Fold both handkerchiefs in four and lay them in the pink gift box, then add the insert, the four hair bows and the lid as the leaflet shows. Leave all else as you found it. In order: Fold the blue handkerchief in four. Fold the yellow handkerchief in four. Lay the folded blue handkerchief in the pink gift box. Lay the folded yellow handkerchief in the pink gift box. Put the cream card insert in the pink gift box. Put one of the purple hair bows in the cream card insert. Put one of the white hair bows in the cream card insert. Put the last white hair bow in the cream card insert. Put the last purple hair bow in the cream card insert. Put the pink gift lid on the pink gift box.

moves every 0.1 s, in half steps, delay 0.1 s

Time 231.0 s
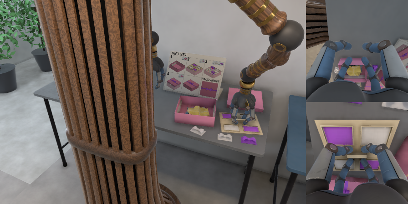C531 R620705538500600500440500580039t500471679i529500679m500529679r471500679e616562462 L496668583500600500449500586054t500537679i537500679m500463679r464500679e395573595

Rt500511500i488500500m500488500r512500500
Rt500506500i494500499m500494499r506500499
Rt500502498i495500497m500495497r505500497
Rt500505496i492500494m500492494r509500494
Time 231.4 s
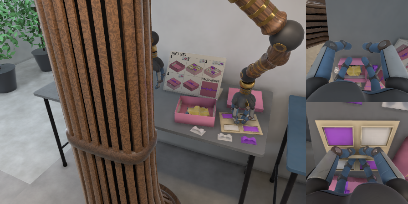C531 R621705538500600500440500580022t500479679i521500679m500521679r479500679e616562462 L496668583500600500449500586054t500537679i537500679m500463679r464500679e395573595

Rt500507495i488500493m500488493r512499493
Ri489500494m500490494
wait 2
Rm501491495r511499494
Rt500507496m501490495
R496496500
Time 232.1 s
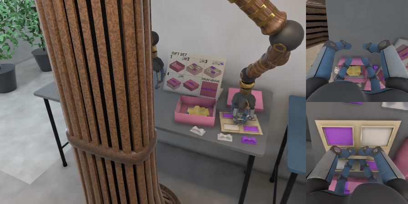C531 R621705538500600500440500580019t500480677i519500677m499519677r481500678e616562462 L496668583500600500449500586054t500537679i537500679m500463679r464500679e395573595

hold
R498496500
hold
hold
R498474498e514484499
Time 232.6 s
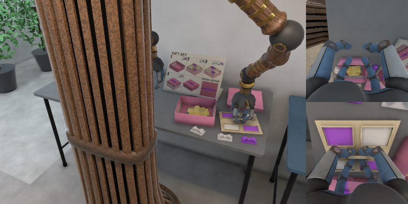C531 R620705538500600500440500580019t500480677i519500677m499519677r481500678e616562462 L496668583500600500449500586054t500537679i537500679m500463679r464500679e395573595

R498450498e523470489
R498428498e525462479
R494416502500502498500e525458473
R480412507502504498500i490501494r512498493e523462477
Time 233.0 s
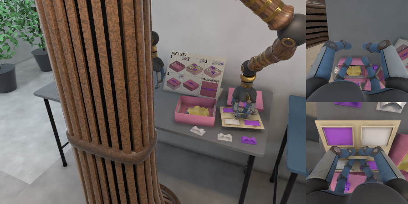C531 R620690538501600500441501581019t500480677i519500677m499519677r481500678e621554457 L496668583500600500449500586054t500537679i537500679m500463679r464500679e395573595

R461420514502506498500e517470485
R437448525
R414478532500504500500
R404494537500504498500
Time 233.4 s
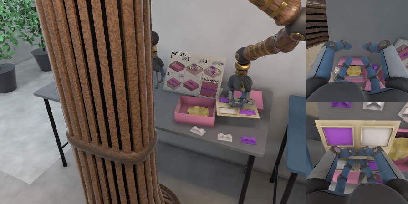C531 R608679543502600501444500583019t500480677i519500677m499519677r481500677e622552456 L496668583500600500449500586054t500537679i537500679m500463679r464500679e395573595

R404498539502504498500
R404498537
R404498535502502498500
R404498535502504498500
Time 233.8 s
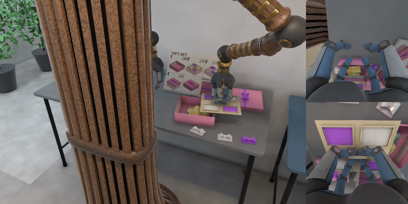C531 R587679552504600503446500584019t500480677i519500677m499519677r481500677e617561463 L496668584500600500449500586054t500537679i537500679m500463679r464500679e396573595

R406498535502504498500i490502495m502491495r511497494
R406498535502504498500
R410500533
R435510525500502498500
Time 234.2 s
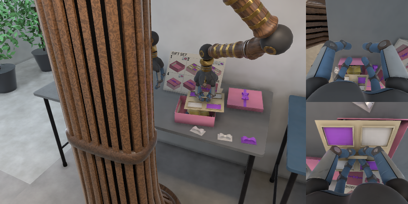C531 R567679560505600503448500586019t500480677i519500677m500519677r481500677e609570472 L496668583500600500449500586054t500537679i537500679m500463679r464500679e396573595

R461518514
R482514505
R494504500502500500500
hold
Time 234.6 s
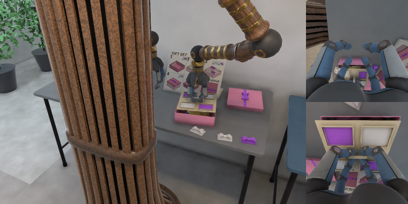C531 R562682562506600503449500586019t500480677i519500677m500519677r481500677e606573475 L496668584500600500449500586054t500537679i537500679m500463679r464500679e396573595

hold
hold
hold
R498508500
R498520498
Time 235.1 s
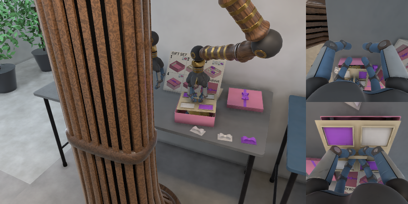C531 R562682562506600504449500586019t500480677i519500677m500519677r481500677e606573475 L496668583500600500449500586054t500537679i537500679m500463679r464500679e396573595

R498522498498500498500
R496518498
R488512493
R481506489
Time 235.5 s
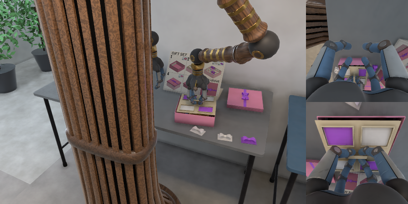C531 R561687561507600503449501586019t500480677i519500677m500519677r481500677e603575476 L496668584500600500449500586054t500537679i537500679m500463679r464500679e396573595

R486512491498500506500
R498520498493500510500
R504524502494500508500
R504526502
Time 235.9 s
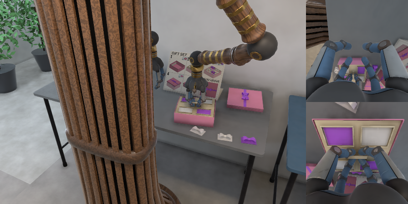C531 R559691560502600500449502586019t500480677i519500677m500519677r481500677e602576478 L496668583500600500449500586054t500537679i537500679m500463679r464500679e396573595

R504526502t500508496m502491496r511496494
R504522500
R502514498
R498508498
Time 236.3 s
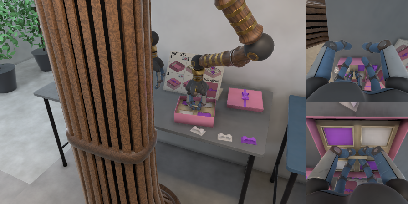C531 R561697561501600499449502586019t500480677i519500677m500519677r481500677e600577479 L496668584500600500449500586054t500537679i537500679m500463679r464500679e396573595

hold
hold
hold
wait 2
R498500498t500504498i495501498m501496498r506498497
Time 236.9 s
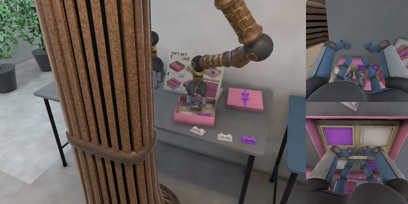C531 R560697561501600499449501586019t500480677i519500677m500519677r481500677e600578479 L496668583500600500449500586054t500537679i537500679m500463679r464500679e396573595

R498496498t500501500i499500500m500499500r501500500
Rt500499500i501500500m500501500r499500500
Rt500498500i502500500m500502500r499500500
Rt500498499i502500499m501502499r498499499
Rt500497500i503501500m501503500r497499500
Rt500496500i504501500m501504500r496499500
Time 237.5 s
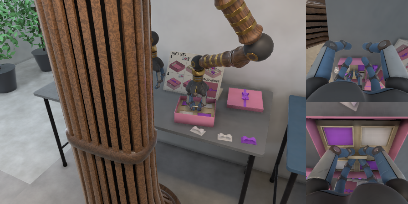C531 R560696561501600499449502586024t500478677i522499677m499521677r479500678e600577479 L496668584500600500449500586054t500537679i537500679m500463679r464500679e396573595

hold
Rt500497500i503500500m500504500r496500500
Rt500498501i503500501m500504501r497500501
Rt500498501i503500501r497500501
